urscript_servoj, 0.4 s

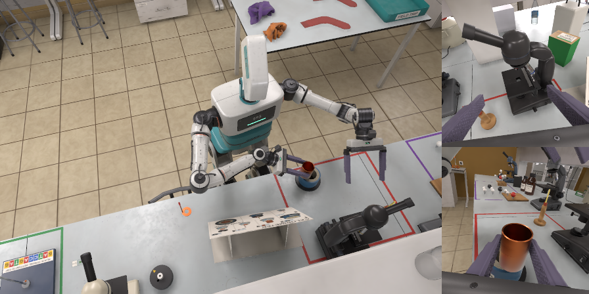R joints 87 30 -96 127 -161 42 73, 435 128 144, 50 80 -34, 85 -53 0, 56. L joints 81 39 -34 92 -118 92 15, 636 235 316, 73 -27 -63, -35 -94 0, 128. Torso joints 349. Base. Camera 893 -500 1449, -49 20 -85, 42 91 -3
servoj([1.5146, 0.5172, -1.6672, 2.2251, -2.8094, 0.7398, 1.2722]) # right
rq_move(142) # right
servoj([1.4165, 0.6818, -0.5931, 1.6000, -2.0514, 1.6064, 0.2699]) # left
rq_move(0) # left
set_torso([0.349])
set_base([0.000, 0.000, 0.0000])

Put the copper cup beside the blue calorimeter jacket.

servoj([1.4001, 0.8457, -1.5886, 2.3166, -2.5767, 0.4863, 0.8933]) # right
rq_move(163) # right
servoj([1.4218, 0.6797, -0.5938, 1.5957, -2.0513, 1.6096, 0.2691]) # left
set_torso([0.348])
set_base([0.000, 0.000, 0.0003])
